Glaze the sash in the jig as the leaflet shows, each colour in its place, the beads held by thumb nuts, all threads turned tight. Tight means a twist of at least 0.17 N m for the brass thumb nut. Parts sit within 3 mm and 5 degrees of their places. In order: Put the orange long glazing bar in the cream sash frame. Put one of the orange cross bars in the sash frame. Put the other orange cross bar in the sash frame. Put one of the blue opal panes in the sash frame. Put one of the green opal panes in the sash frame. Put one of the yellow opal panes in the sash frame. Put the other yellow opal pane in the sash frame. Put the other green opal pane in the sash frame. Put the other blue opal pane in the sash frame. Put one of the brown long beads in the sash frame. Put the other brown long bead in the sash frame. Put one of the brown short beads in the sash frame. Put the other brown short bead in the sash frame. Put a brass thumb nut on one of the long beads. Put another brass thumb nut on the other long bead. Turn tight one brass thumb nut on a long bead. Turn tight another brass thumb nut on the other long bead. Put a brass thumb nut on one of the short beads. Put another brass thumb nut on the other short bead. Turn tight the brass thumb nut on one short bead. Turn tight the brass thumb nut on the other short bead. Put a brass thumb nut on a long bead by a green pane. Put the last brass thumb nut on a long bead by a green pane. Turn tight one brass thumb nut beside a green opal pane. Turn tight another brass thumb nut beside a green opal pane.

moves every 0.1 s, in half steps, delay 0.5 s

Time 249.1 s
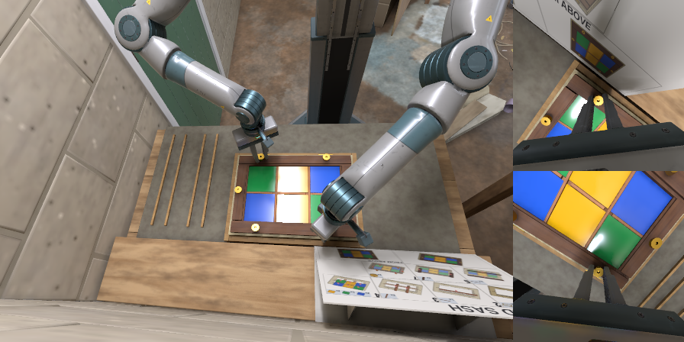C561 R474702368500600500403500475022e410603413 L523702301500600500419500442022e583607356

R504498501500652500500 L501496503499654502500
R504498501498652499500 L501496503499652502500
R504498501498652499500 L501496503499652502500
R504498501498652499500 L501496503499652502500
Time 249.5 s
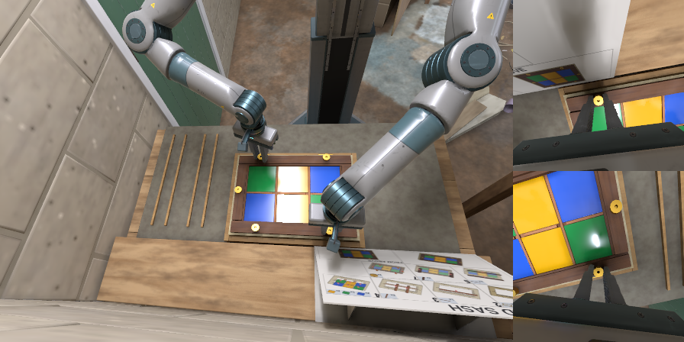C561 R474702368500600500417500556022e411609418 L523702301500600500403500523021e583605355

R504498501500654500500e520538527 L500496504500652500500
R504498501500654500500 L500496504500652500500
R504498501500652500500 L500496504500652500500
R502498501500652500500 L500496504500654500500
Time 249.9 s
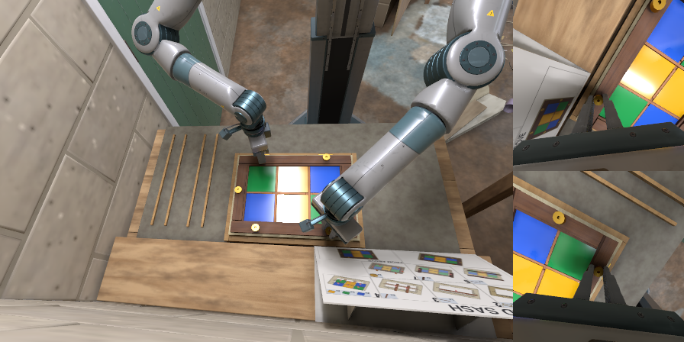C561 R474702368500600500488500599022e413615423 L523702301500600500454500589021e583604355

R502498501500652500500 L500496504500654500500
R504498501500652500500 L502496505500654500500
R504498501500652500500 L502496505500652500500
R504498501500652500500 L502496505500652500500
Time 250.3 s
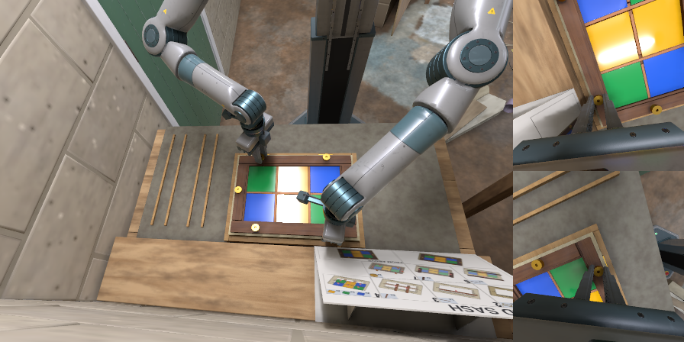C561 R474703368500600500559500581022e416621428 L523702301500600500526500596021e583602354

R504498501498652499500 L502496505500652500500
R504498501498654499500 L502496505500632500500
R504498501498656499500 L502496505500586500500
R504498501500658500500
